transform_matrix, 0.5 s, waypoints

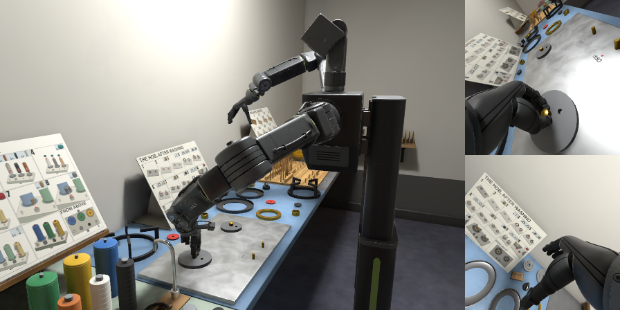R 479 -306 368, 0 0 -100, 100 0 0, 81, tips 13 -10 103, 18 89 104, 3 89 105, -11 90 102, -24 88 86. L 409 289 34, 0 1 -100, -30 95 1, 7, tips 13 -29 103, 19 -49 105, 6 -49 105, -8 -35 47, -18 -35 43. Base. Camera -53 1158 555, 35 -91 -21, -93 -36 0
right matrix: 0.000 1.000 -0.002 0.479 1.000 0.000 0.001 -0.306 0.001 -0.002 -1.000 0.368; gripper: 0.081; thumb: 0.013 -0.010 0.103; index: 0.018 0.089 0.104; middle: 0.003 0.089 0.105; ring: -0.011 0.090 0.102; little: -0.024 0.088 0.086
left matrix: -0.955 -0.298 0.002 0.409 -0.298 0.954 0.013 0.289 -0.006 0.012 -1.000 0.034; gripper: 0.007; thumb: 0.013 -0.029 0.103; index: 0.019 -0.049 0.105; middle: 0.006 -0.049 0.105; ring: -0.008 -0.035 0.047; little: -0.018 -0.035 0.043
base: 0.000 0.000 0.000

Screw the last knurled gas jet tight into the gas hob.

right matrix: 0.000 1.000 -0.002 0.480 1.000 0.000 0.000 -0.305 0.000 -0.002 -1.000 0.368
left matrix: -0.781 0.624 0.001 0.409 0.624 0.781 0.002 0.288 0.000 0.002 -1.000 0.033; gripper: 0.000; thumb: 0.014 -0.044 0.097; index: 0.018 -0.041 0.102; middle: 0.005 -0.040 0.101; ring: -0.008 -0.035 0.048; little: -0.018 -0.035 0.042
